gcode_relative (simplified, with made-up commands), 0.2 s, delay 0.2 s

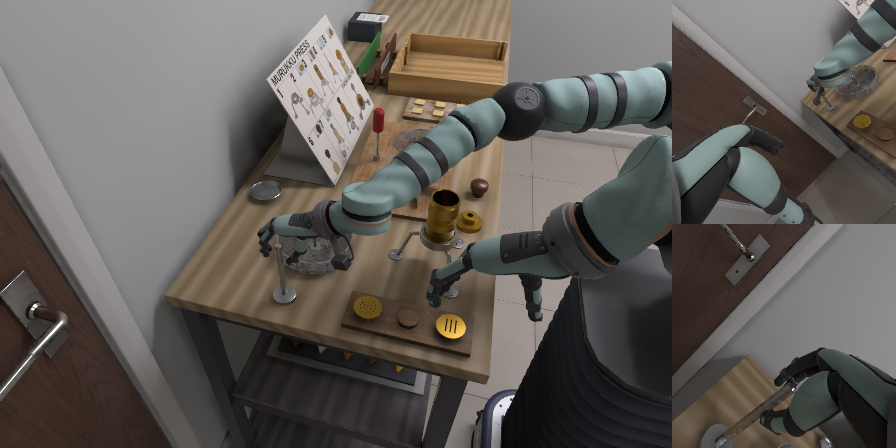R 705 82 119, 34 0 -94, 94 0 34, 30, tips 13 18 105, 20 60 105, 5 61 106. L 381 261 319, 0 0 -100, -100 0 0, 81, tips 13 10 103, 18 -89 104, 3 -90 105. Base. Camera 440 589 709, 22 -70 -68, -96 -28 -2

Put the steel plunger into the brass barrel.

T1 G91 G1 X0.0 Y0.0 Z0.0 A0.0 B0.0 C0.0 S16.7
T1 M100 (thumb) 0.1 1.7 0.0
T1 M100 (index) 0.0 -2.9 0.0
T1 M100 (middle) 0.0 -2.1 0.1
